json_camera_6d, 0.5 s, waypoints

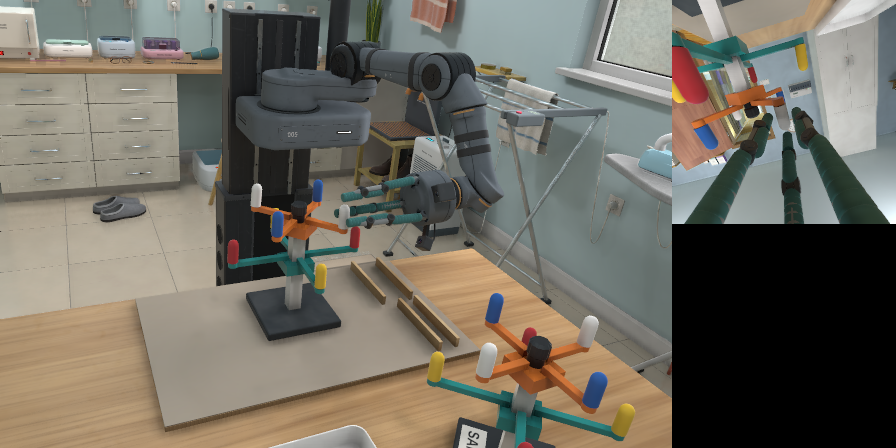R 22 -24 980, -89 15 -43, 38 78 -49, 35. Base. Camera 1467, 9 -90 -43
{"arm": {"position": [0.022, -0.024, 0.980], "rotation": [-0.265, 0.601, 0.754, 0.375, 0.784, -0.494], "gripper": 0.035}, "base": [0.000, 0.000, 0.000]}

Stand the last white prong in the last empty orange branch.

{"arm": {"position": [0.060, -0.059, 0.977], "rotation": [-0.265, 0.602, 0.753, 0.375, 0.784, -0.494], "gripper": 0.035}, "base": [0.000, 0.000, 0.000]}
